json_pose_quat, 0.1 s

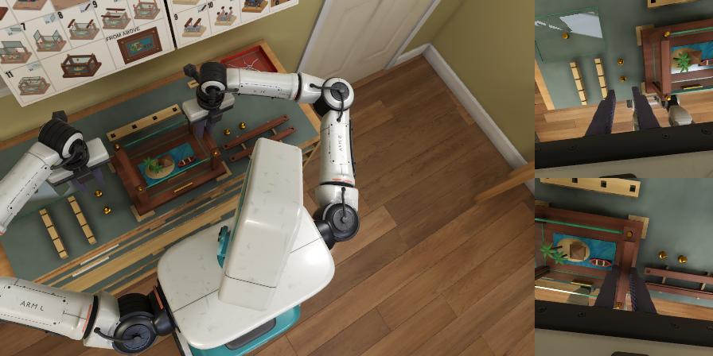R 466 -104 159, -1 6 -100, 8 -100 -6, 21. L 414 225 216, 0 0 -100, 8 -100 0, 32. Base. Camera -20 146 1237, 24 -30 -92, -45 -87 17
{"right": {"position": [0.466, -0.104, 0.159], "rotation": [0.031, -0.999, -0.038, 0.003], "gripper": 0.021}, "left": {"position": [0.414, 0.225, 0.216], "rotation": [0.000, 0.999, 0.038, 0.000], "gripper": 0.032}, "base": [0.000, 0.000, 0.000]}

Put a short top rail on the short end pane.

{"right": {"position": [0.466, -0.103, 0.155], "rotation": [0.004, -0.999, -0.038, -0.002], "gripper": 0.000}, "left": {"position": [0.414, 0.226, 0.217]}}
